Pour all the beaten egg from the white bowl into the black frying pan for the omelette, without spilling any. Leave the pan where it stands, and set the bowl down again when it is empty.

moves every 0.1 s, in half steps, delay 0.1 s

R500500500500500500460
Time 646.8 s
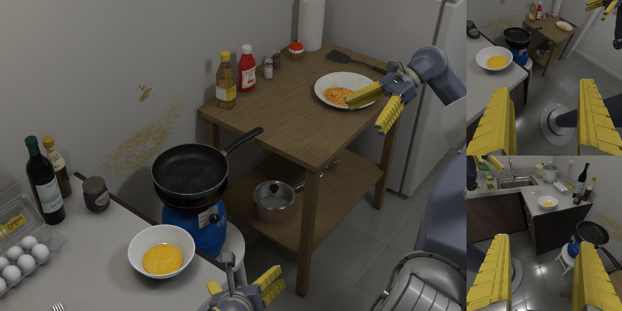C540 R582746581422547459456505590110e685780585 L501751447514554583595469504110e507789349

R496502498500500500460
R488504495502498500460
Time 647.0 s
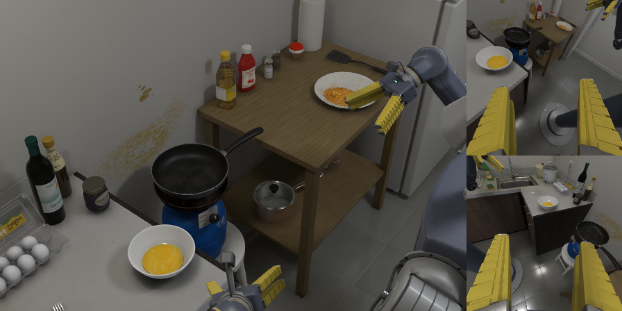C540 R581746581422547459456505590110e684780585 L501751447514554583595469504110e507789349

R471506487506494500500
R455510480510490502460
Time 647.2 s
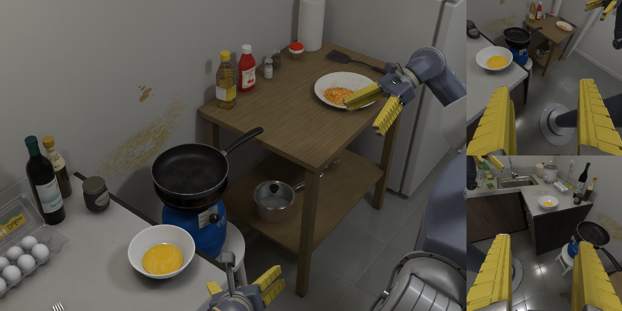C540 R579747579423548459454503589097e683779587 L501751447514554583595469504110e507789349

R439516471516486501460
R422522463522480503460
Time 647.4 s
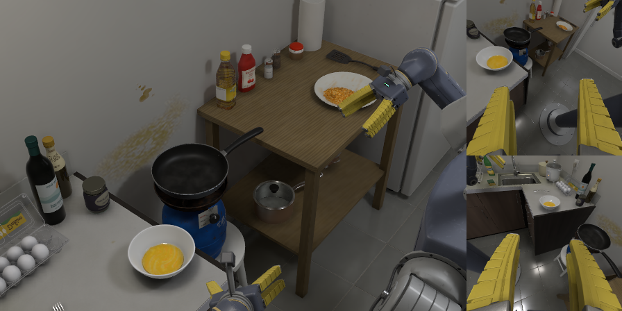C540 R572748576425550457450498587072e680777590 L501751447514554583595469504110e507789349

R410526460526476503462e430474545
R404528458528474503500e412482544
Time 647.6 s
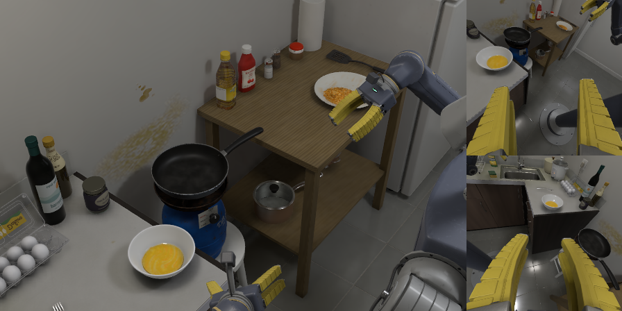C540 R563751572428554456443490581044e673774595 L501751447514554583595469504110e507789349

R402528456528474505500e398486539
R402530456528474505500e391494531
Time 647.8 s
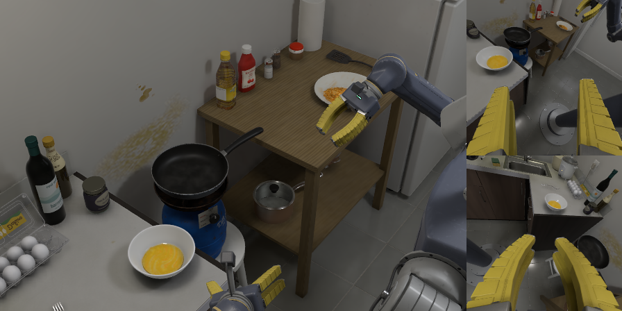C540 R553754568432558455435482574034e662772599 L501751447514554583595469504110e507789349

R402532454528474505500e383498521
R402532454528474503500e380500513
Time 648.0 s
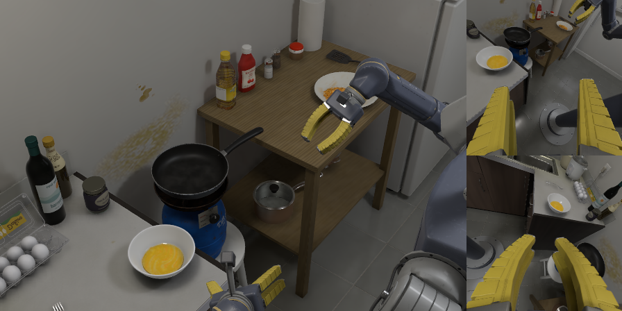C540 R540759562437562454427472562034e650772602 L501751447514554583595469504110e507789349

R404534456528476503500e380498507
R402534456530474505500e382496501
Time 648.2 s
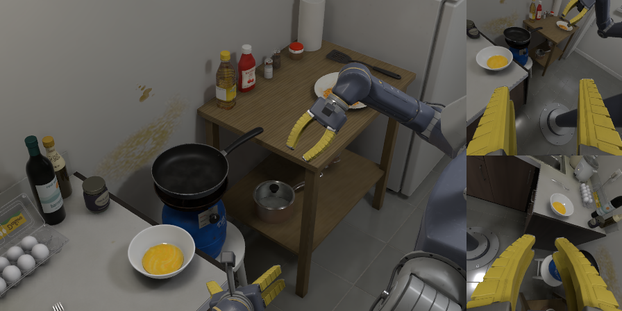C540 R533761558439566455423467555034e637771603 L501751447514554583595469504110e507789349

R404536456530474505500e386492495
R404538456528474503500e389490489
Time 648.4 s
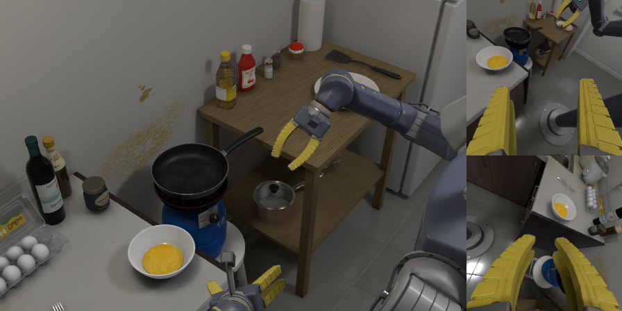C540 R522765554443570456419460543034e625771602 L501751447514554583595469504110e507789349

R406540458528474503500e393488485
R408542458530474503500e397486480
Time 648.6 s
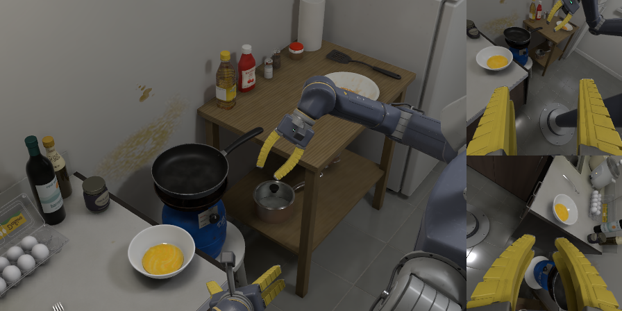C540 R513769549447573458416456531034e614769601 L501751447514554583595469504110e507789349

R412542460530474505500
R414544460528474505500
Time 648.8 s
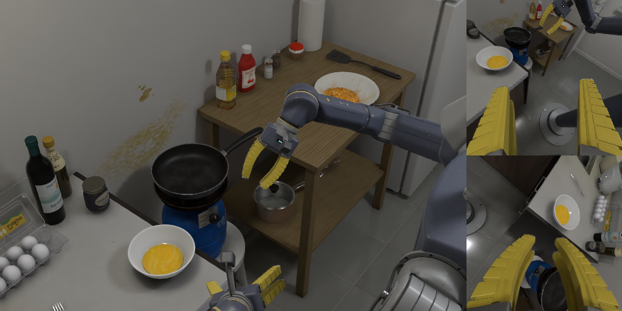C540 R503774545450577461414453518034e604768599 L501751447514554583595469504110e507789349

R416546462528474503500
R418548464530474503500
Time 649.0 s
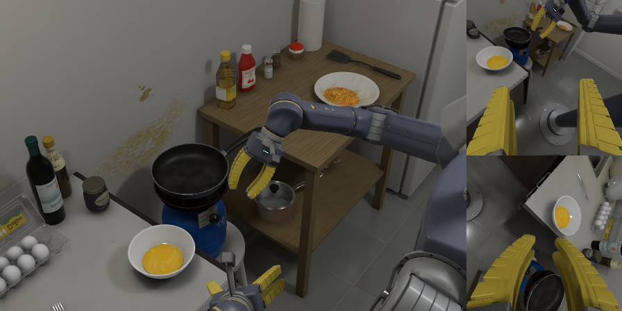C540 R495779541453580464413451505034e594766596 L501751447514554583595469504110e507789349

R422550465530474505500
R426552467528476505500e426492459
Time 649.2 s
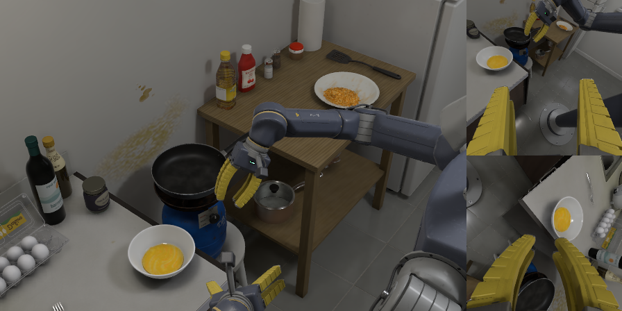C540 R487784538455584469414450491034e586763593 L501751447514554583595469504110e507789349

R433550471526476503500e432494459
R441546475526478503500
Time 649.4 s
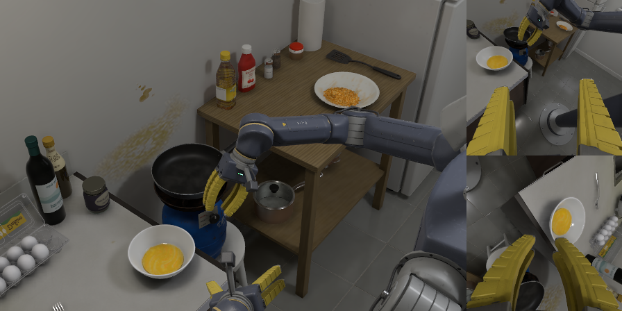C540 R479789535457586473416451479034e579763588 L501751447514554583595469504110e507789349

R453542478522480503500
R463534482518484503500
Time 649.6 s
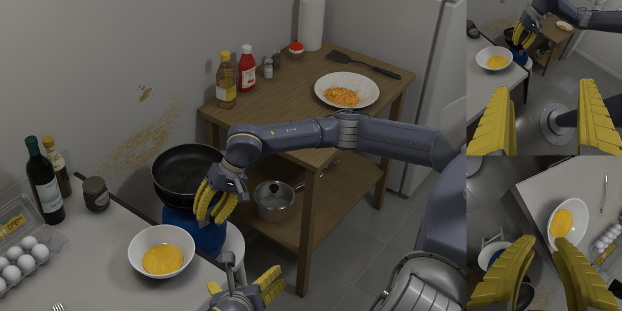C540 R474794532458588477418452468034e573762585 L501751447514554583595469504110e507789349

R473526487512490501500
R482518493506496502500
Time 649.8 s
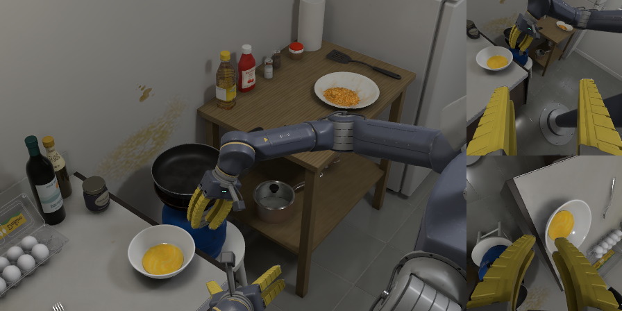C540 R471797531459589479420454463034e570761583 L501751447514554583595469504110e507789349

R490510496502498502500
hold
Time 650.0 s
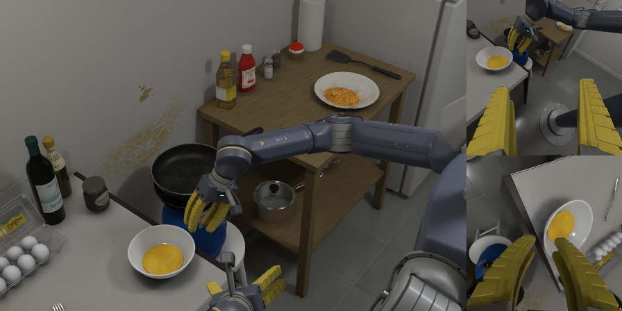C540 R470798530458589480420453461034e570761582 L501751447514554583595469504110e507789349

hold
hold
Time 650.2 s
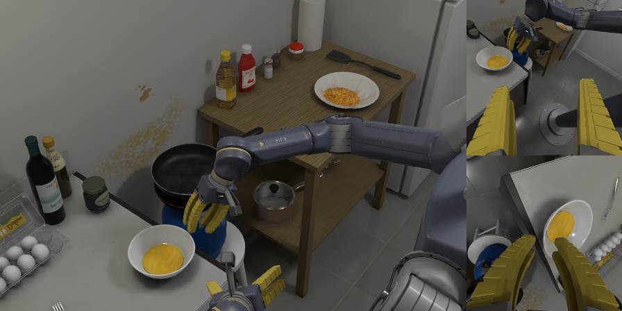C540 R470798530458588480420453461034e570762582 L501751447514554583595469504110e507789349

R498506500
R494512496
R488522495
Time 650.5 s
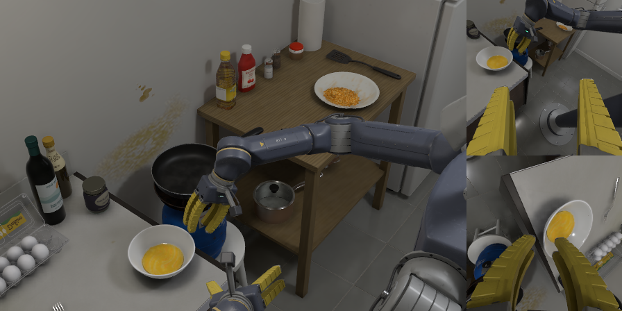C540 R470799530458588480420453461034e569762581 L501751447514554583595469504110e507789349

R482532493
R478540491
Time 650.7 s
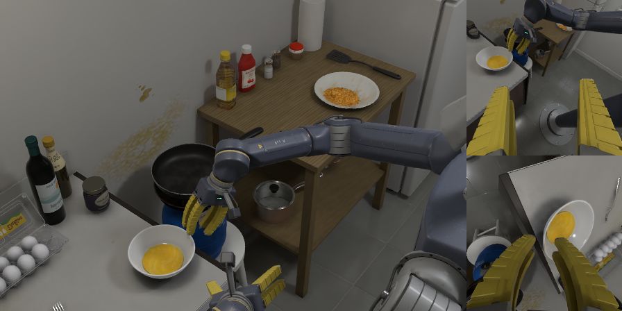C540 R468801530458588480420453461034e568764579 L501751447514554583595469504110e507789349

R475544489500502500500
R477542489e489526472
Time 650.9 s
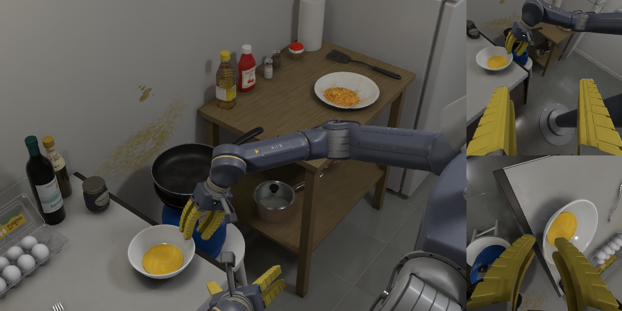C540 R465806529458589480420453461034e567766577 L501751447514554583595469504110e507789349

R482538491e491524474
R486530493e493518480
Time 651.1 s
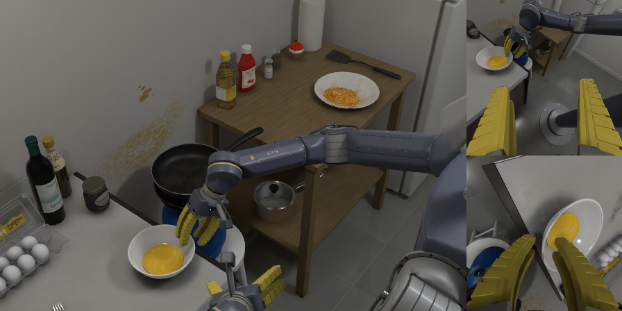C540 R463810527458589480420454462034e566768574 L501751447514554583595469504110e507789349

R488524495
R492520494
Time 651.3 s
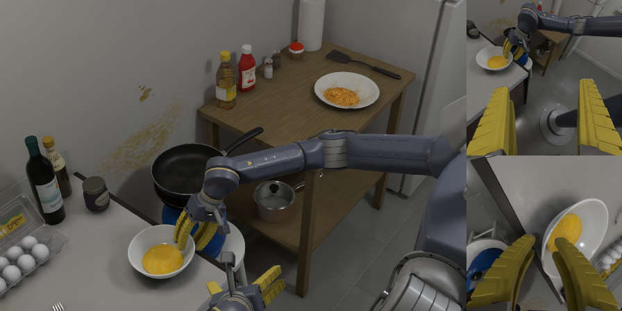C540 R462813527458589480420454462034e565770572 L501751447514554583595469504110e507789349

R494514496
hold
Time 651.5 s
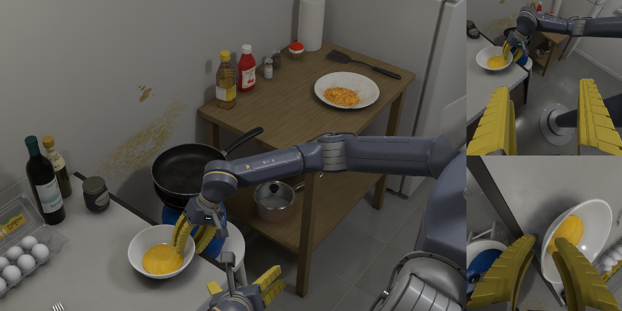C540 R461815526458589480420453462034e565770571 L501751447514554583595469504110e507789349

hold
R500500500500500500465
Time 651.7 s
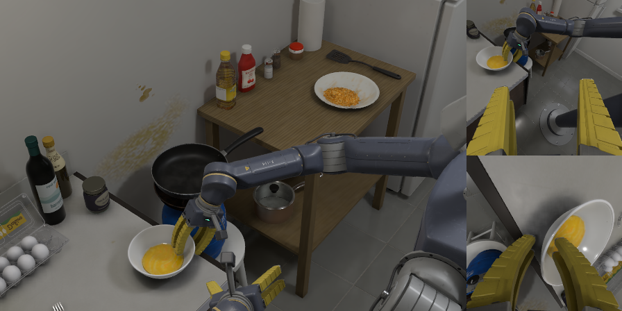C540 R461816526458589480420453462034e565770571 L501751447514554583595469504110e507789349

hold
hold
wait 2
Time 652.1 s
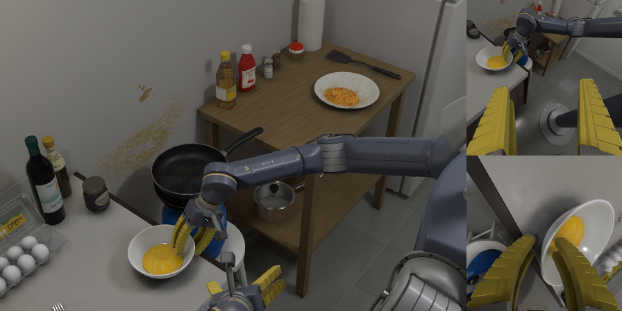C540 R461816526458588480420453462029e565770571 L501751447514554583595469504110e507789349

hold
hold
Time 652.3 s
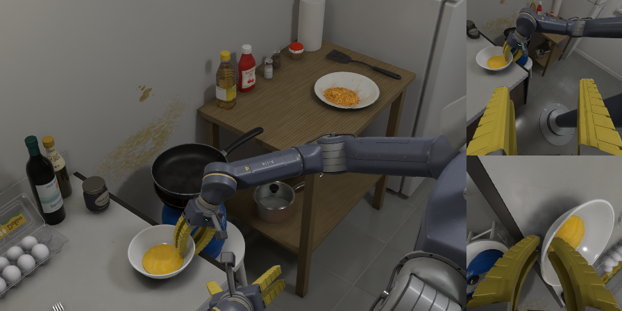C540 R461816526458588480420453462005e565770571 L501751447514554583595469504110e507789349

hold
hold
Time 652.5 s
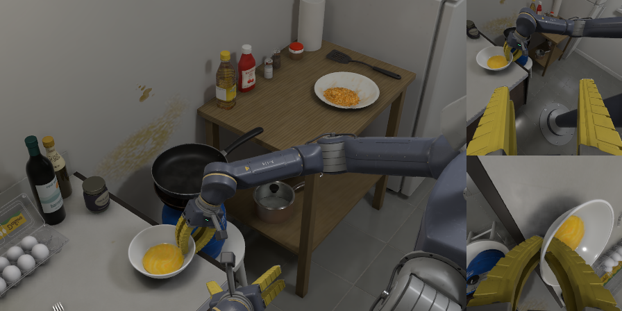C540 R461816526458588480420453462002e565770571 L501751447514554583595469504110e507789349

hold
R500500500498500502500
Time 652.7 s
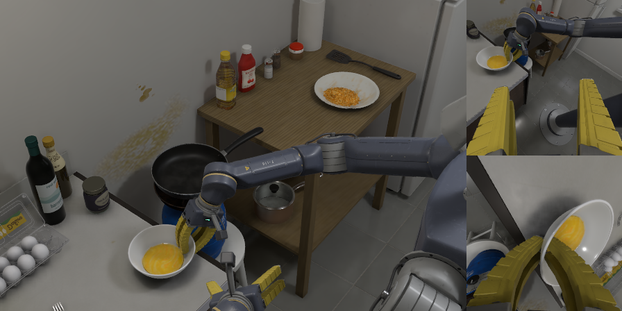C540 R461816526458588480420453462001e565770571 L501751447514554583595469504110e507789349

R498500500496498506500
R498500500493498514500
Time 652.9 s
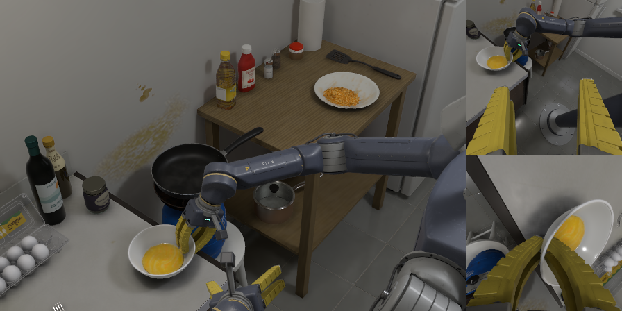C540 R461816526457588479421452462001e566771572 L501751447514554583595469504110e507789349

R498498500491500520500
R500494500487500527500
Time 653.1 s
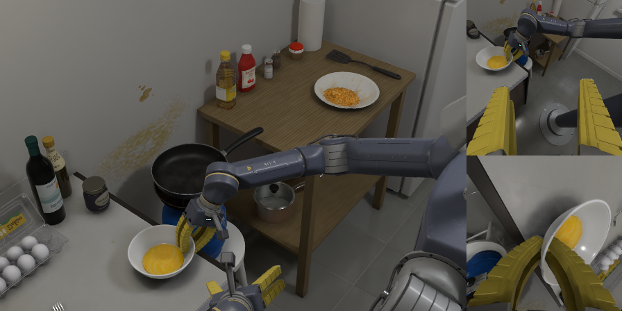C540 R460816526452585476424447463001e569775572 L501751447514554583595469503110e507789349

R498488498485500531500
R498478500485500529500
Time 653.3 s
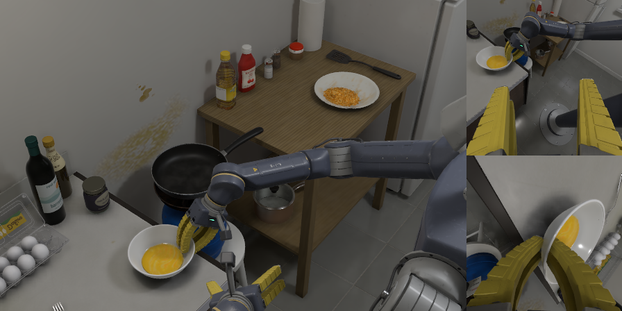C540 R460815526444578473429438466001e574780573 L501751447514554583595469503110e507789349

R498468500487500527500
R498466500489500523500
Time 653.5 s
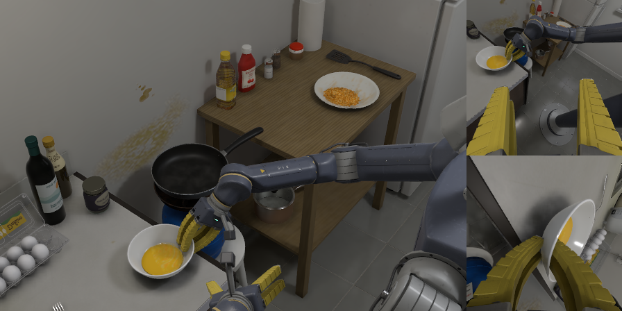C540 R460813526437571469436430469002e578783573 L501751447514554583595469503110e507789349

R500470500491500520500e530530495
R500474498493500516500
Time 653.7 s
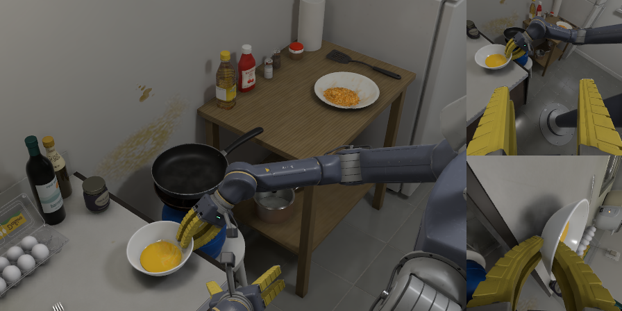C540 R460809526432565467441424472002e581786573 L501751447514554583595469503110e507789349

R500478500495500512500
R500480500496500508500
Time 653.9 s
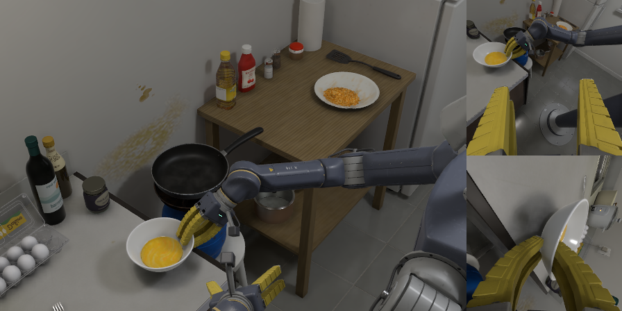C540 R460807526429561465445421473002e583788573 L501751447514554583595469503110e507789349

R500486500
R500492500
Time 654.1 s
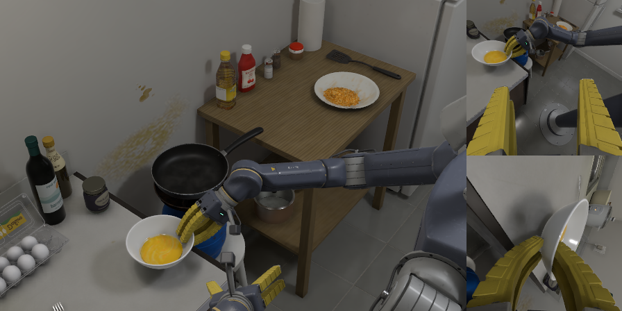C540 R460805526428559465447420474002e583788573 L501751447514554583595469503110e507789349

R500496500498500502500
hold
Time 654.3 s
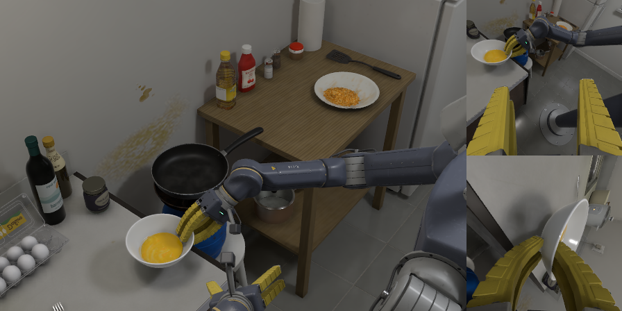C540 R460805526427559465447419474002e583788573 L501751447514554583595469504110e507789349

hold
R502498506
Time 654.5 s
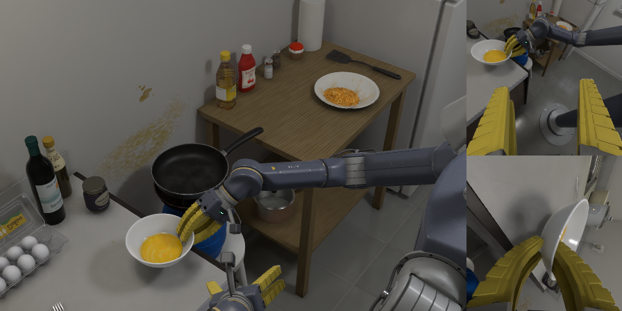C540 R460805526427559465447419474002e583788573 L501751447514554583595469504110e507789349

R505496514500502502500
R507494526500506502500
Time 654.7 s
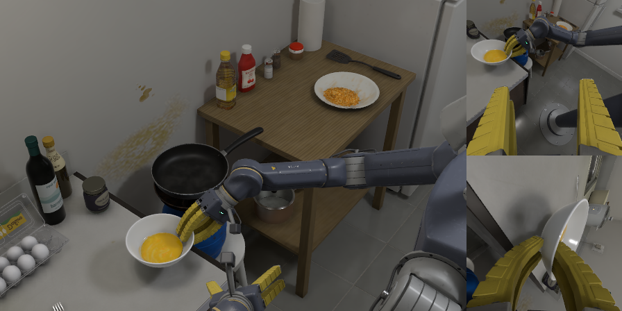C540 R460805527427559465447419474002e584788574 L501751447514554583595469504110e507789349

R510494538498508502500
R514492553498510502500
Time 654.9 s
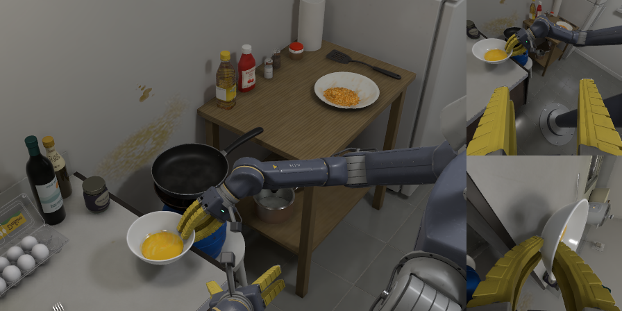C540 R461804530426559467446419476002e585788575 L501751447514554583595469503110e507789349

R517492567500512502500
R522490581500514500500
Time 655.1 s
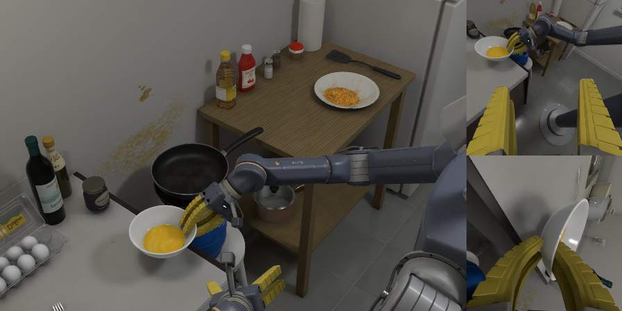C540 R462803536425559470446419478002e589787578 L501751447514554583595469503110e507789349

R524492593498516500500e541496528
R529492603498520502500e547498528
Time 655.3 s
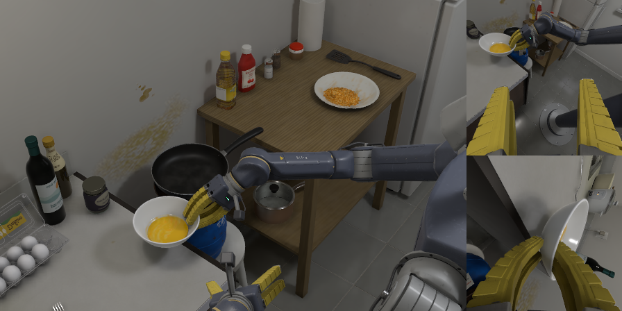C540 R465803545424559474444419481002e593786582 L501751447514554583595469503110e507789349

R531496609500522502500e549498528
R529498613500520502500e547494528
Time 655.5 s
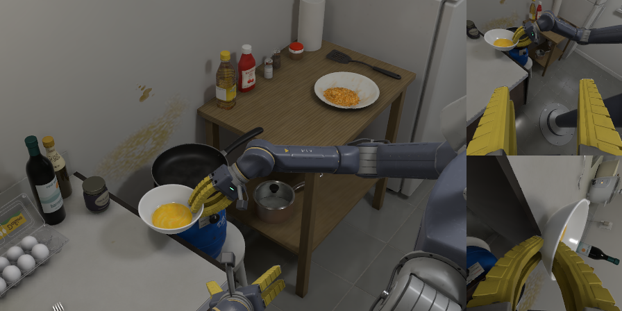C540 R468802556422559479443419486002e598786585 L501751447514554583595469503110e507789349

R529502613500520502500e545494524
R529504615500522502500e543496522
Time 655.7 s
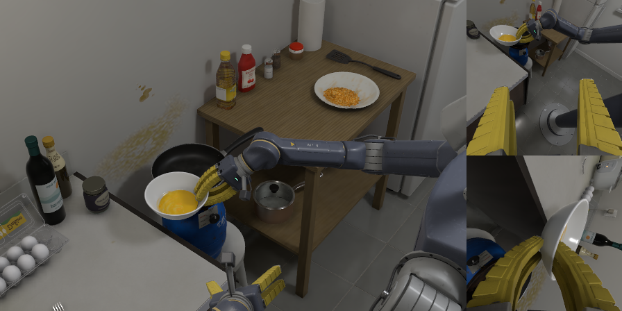C540 R471802568421559485442419490002e603785588 L501751447514554583595469503110e507789349

R531508611500522502500e541496518
R529512607500520502500e537496516
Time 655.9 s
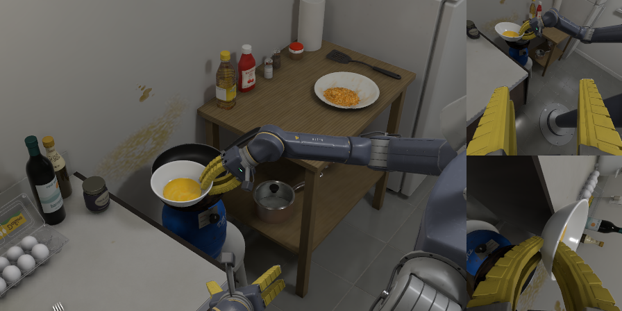C540 R474803580420559491441419494002e607784590 L501751447514554583595469503110e507789349

R526512599500518502500e530498511
R524512587500516502500e524500507
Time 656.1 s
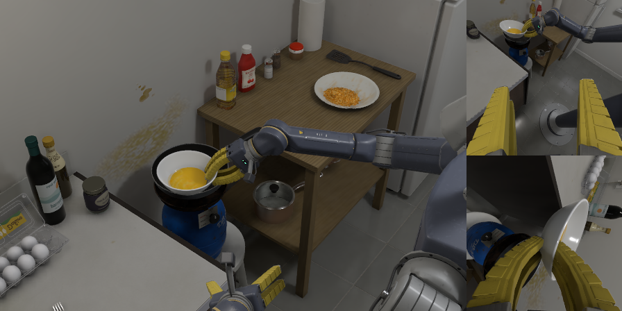C540 R477804591419559497441419499002e611784591 L501751447514554583595469503110e507789349

R519512573502514502500
R517512557502512502500
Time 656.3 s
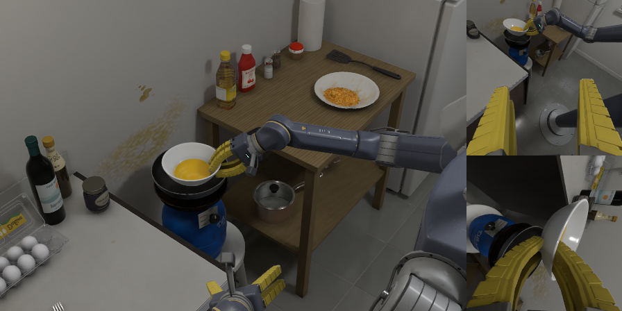C540 R479806600419559501441419502002e613784592 L501751447514554583595469504110e507789349

R512508544500510502500
R507504530500506502500
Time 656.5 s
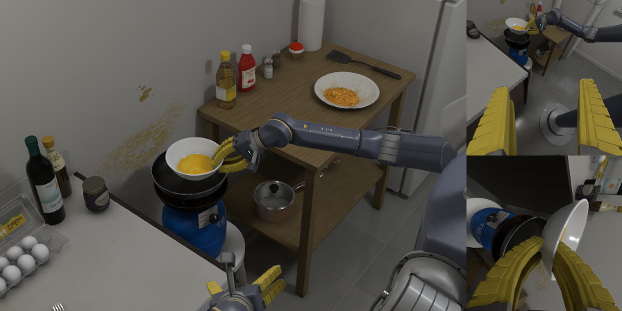C540 R481807606419559505441419504002e614784592 L501751447514554583595469504110e507789349

R505502518
R502502508
